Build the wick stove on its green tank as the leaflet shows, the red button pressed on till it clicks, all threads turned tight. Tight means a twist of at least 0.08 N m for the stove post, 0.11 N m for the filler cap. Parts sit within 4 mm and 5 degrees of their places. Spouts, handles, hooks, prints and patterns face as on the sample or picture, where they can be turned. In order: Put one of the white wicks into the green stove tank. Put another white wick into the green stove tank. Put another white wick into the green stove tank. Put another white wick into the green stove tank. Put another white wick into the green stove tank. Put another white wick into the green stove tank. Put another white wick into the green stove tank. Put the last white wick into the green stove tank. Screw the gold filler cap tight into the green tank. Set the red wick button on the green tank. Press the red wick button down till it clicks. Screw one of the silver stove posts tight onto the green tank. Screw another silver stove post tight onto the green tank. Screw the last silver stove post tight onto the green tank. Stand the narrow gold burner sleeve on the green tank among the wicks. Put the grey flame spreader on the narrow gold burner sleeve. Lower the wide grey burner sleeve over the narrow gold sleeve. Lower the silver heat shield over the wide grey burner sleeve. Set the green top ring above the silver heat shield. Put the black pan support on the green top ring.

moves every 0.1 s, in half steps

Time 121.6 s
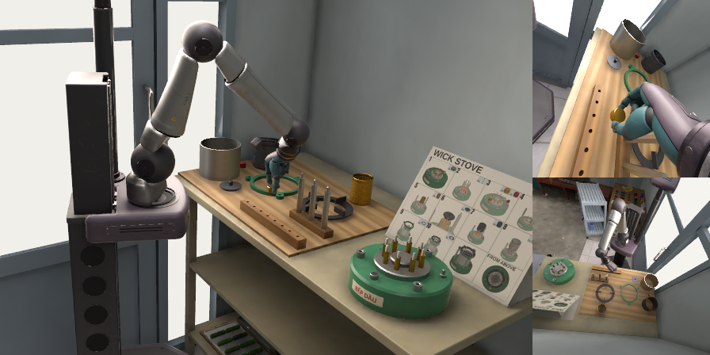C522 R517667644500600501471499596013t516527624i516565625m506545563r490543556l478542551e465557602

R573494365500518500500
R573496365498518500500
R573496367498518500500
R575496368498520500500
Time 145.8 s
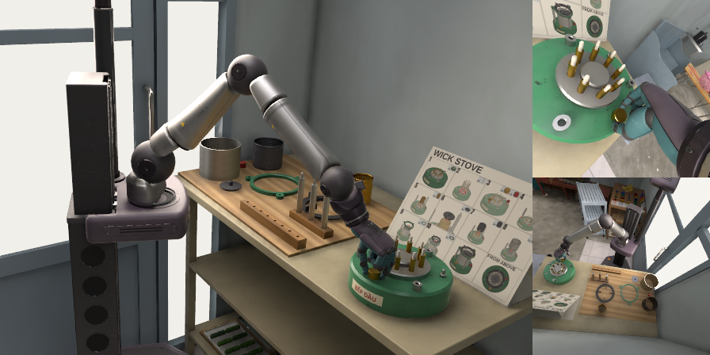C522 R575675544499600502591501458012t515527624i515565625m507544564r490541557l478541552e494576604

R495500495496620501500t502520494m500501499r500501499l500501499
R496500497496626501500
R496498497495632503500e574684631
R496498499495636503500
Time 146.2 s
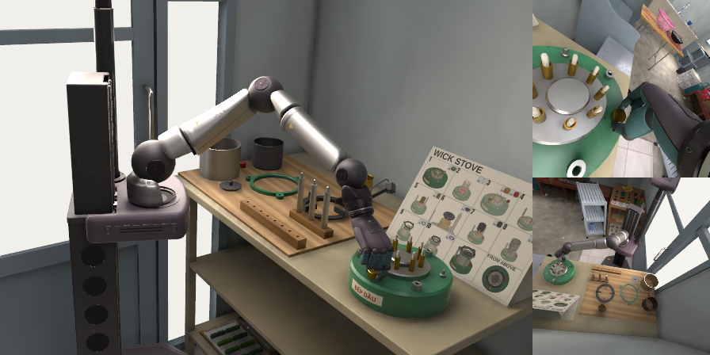C522 R575675544501600502537502407013t517526624i515565625m507545563r490542556l478542551e507597632

R496500499495628503500t499521494r499501499
R496500501495592503500
R494500499497552504500t500522493
R494500499499522504500
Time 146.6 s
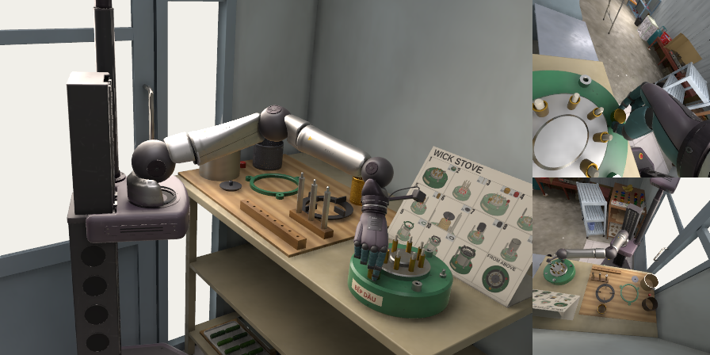C522 R575675544501600500482500402014t515526624i515564625m507545563r489543556l478542551e513615634

hold
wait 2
R498500500500500500500
hold
hold
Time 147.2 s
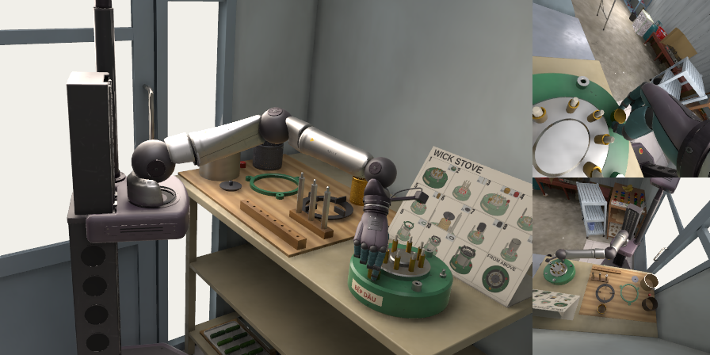C522 R575675544501600500478500402014t515526624i515564625m507545563r489543556l478542551e514616633

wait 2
R496500499500496502500t500513497i502489497
R496500499500490502500t500501500i500499500
R494498499500482502500t500498500i500502500
R496498499500466502500t500496500i500504500
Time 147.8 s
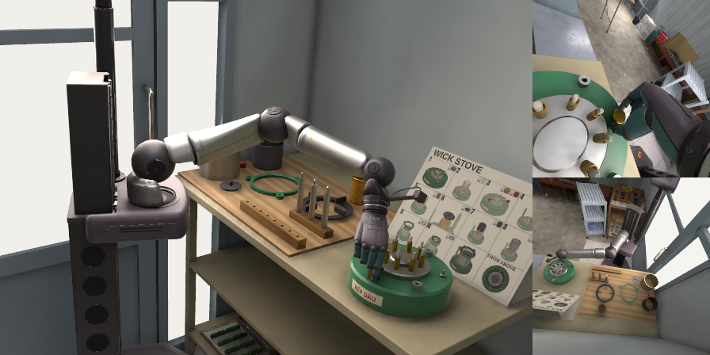C522 R574674543500600500484500401017t516523625i515566625m507545563r489543556l478542551e513615634

R498494500502432500500t499495500i500507500m500500502r500499502l500499501
R500492500502396500500t499495500m500499506r500499504l500498504
R498492500500376498500t500498500l501497504
R498496500498370498500t500501500m499500506r500499506l501499505
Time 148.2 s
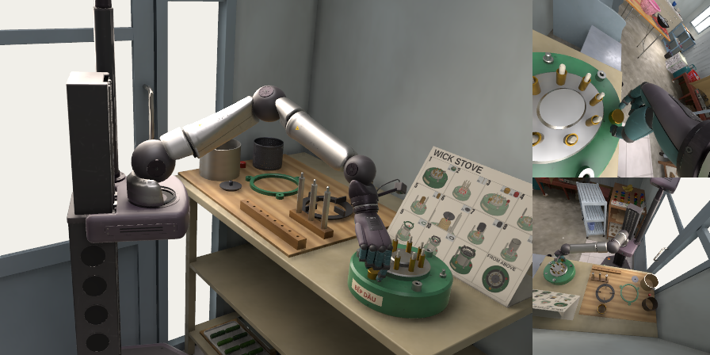C522 R574673543500600502528502404024t515519625i515572626m507544567r490542559l478540554e508601633

R498500502498374498500m499500506e423338361
R500498502498376498500r500500503l501500502
R502496502498378498500m500500502r500500502l500500502
R504492503499374496500m500500502r500500502e417430299
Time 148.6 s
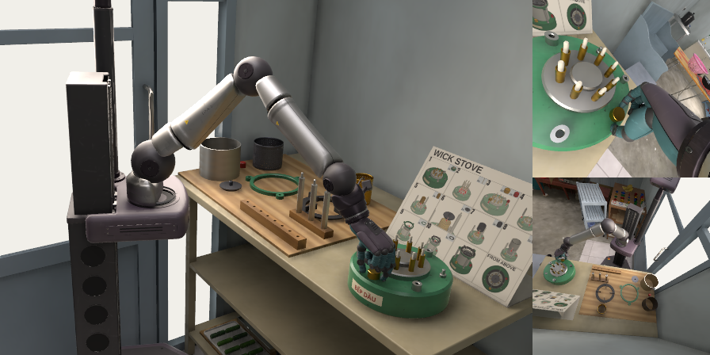C522 R574675543498600501586503450023t515521625i515573626m506544573r490541564l478539558e496578609

R504488503499368494500l500500502e432470314
R504488503499360494500
R502490500501354494500r500499501l501500501
R502494500503348496500
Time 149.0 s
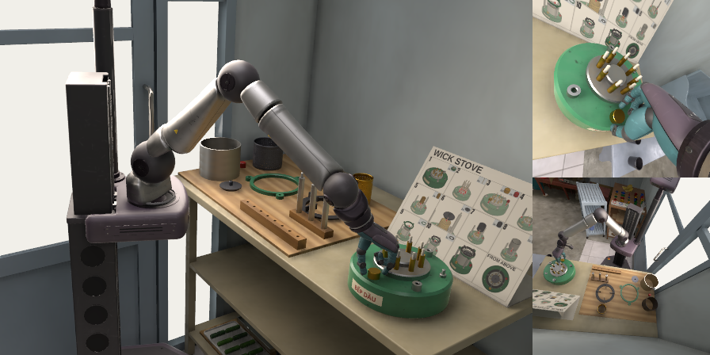C522 R575673544499600499597502522022t515521625i515572625m506544574r490541565l478539559e488576582

R498498500503344496500
R496504501504346499500i500502500
R494510501504352499500i500503500
R492514498502370500500i500504500
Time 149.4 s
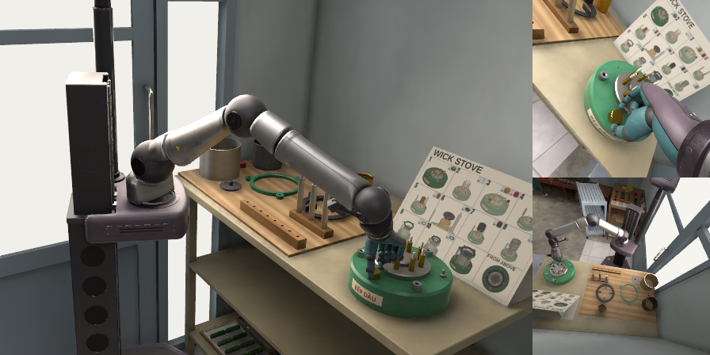C522 R575673544501600499549500587021t515521625i515571625m506544574r490540566l479539559e494592566

R490512498502410500500
Ri499504501
Ri500500501
Ri500499500
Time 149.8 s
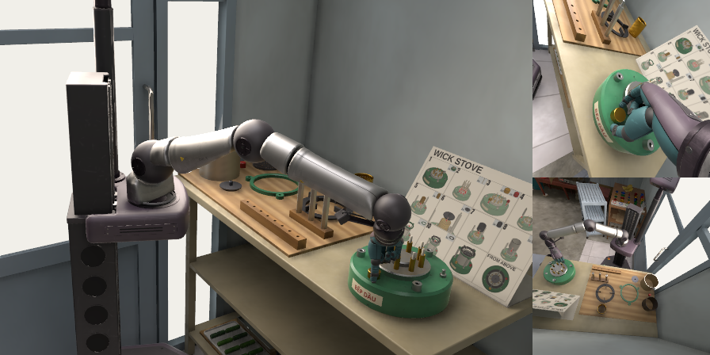C522 R575674544501600500522500598023t515521625i515575626m506544574r490540566l479539559e499605562

hold
Rt500503500i500495500
Rt500506500i500495500
R500500502500504500500i500494500
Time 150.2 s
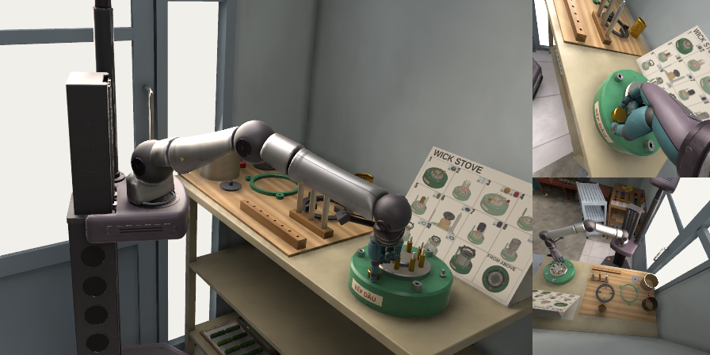C522 R575675544500600500521500598019t515523625i515571626m506544574r490540566l479539559e500605562

R499500504500506500500t500505500i500493500
R497500504500510500500t500505500i500494500
R497500504500516500500t500502499i500497499
R498500502500524500500t501511497i501490497m500500498r500500499l500500499
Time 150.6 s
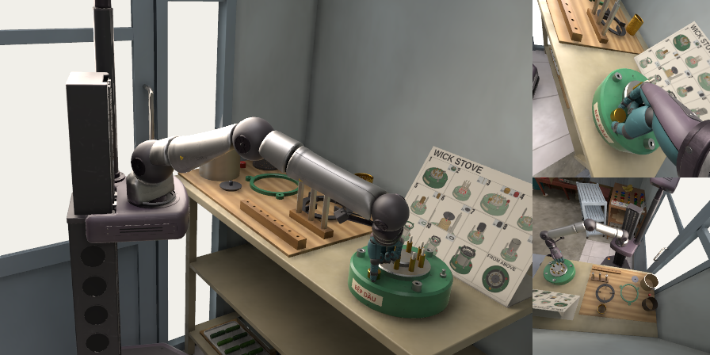C522 R575675544500600500527500596014t515526625i515567626m506544574r490540566l479539559e499604562

R500500502500550500500t502519494i502483494m500500497r500500497l500500497e476440518
R500500500500584500500t503523493i503479493l501500497
R500500500500614500500i503480493m500500497r500500497
R498500500500630500500i503480493m500500497r500500497l501501498
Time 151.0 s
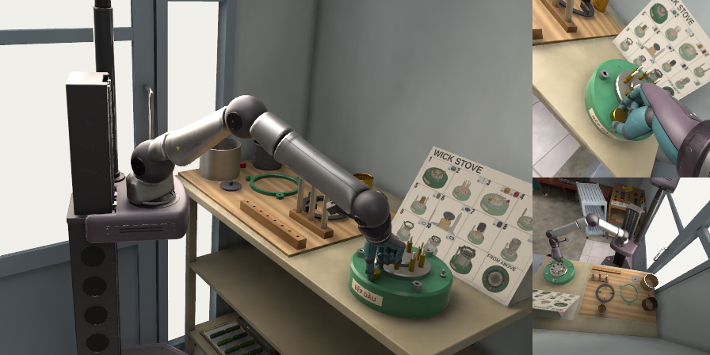C522 R575675544500600500559500581013t515527624i516565625m506544571r490540563l479539556e494592566

R498500500498634500500t502523493m500500497l501500498
R498500500498636500500m500500497r500500497l500500498e468410594
R496500499498636500500t502523493m500500497r500501497l500500498
R496500499498638500500
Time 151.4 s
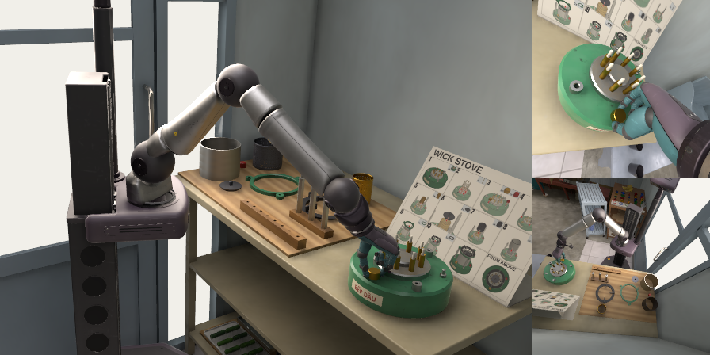C522 R575675544499600501599501511013t514527624i516565625m506544567r490540559l479540554e488577578

R496502497498634500500m500500497r500501497l500501498
R496502497498628500500
R494502497498624500500t504523493m500500497r500501498l500501498e572552706
R496502497496620499500
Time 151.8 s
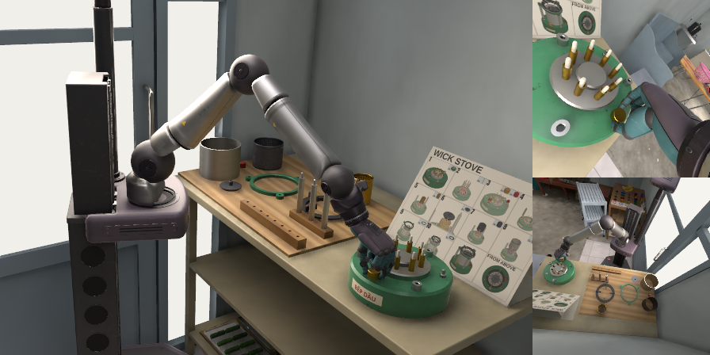C522 R575675544500600503582502444012t516528624i516565625m506544564r490541557l478541551e494576603

R496502497496620501500
R498500498495624503500t501522493m500501499r500502499l500501500
R498498500495630503500
R498498500495636503500
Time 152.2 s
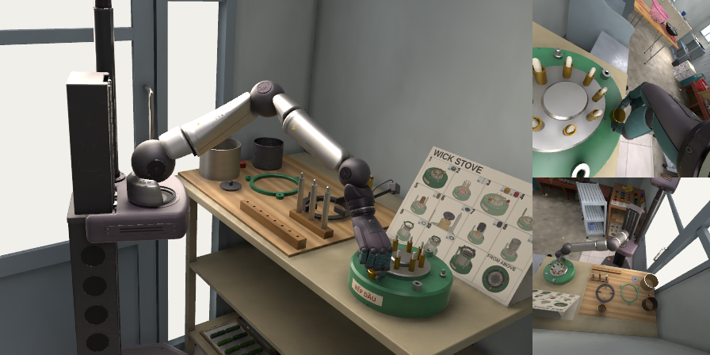C522 R574675544501600503529502404013t516527625i516565625m506545562r490543556l478542551e507597632

R496498499495630503500
R496500499495594503500
hold
hold
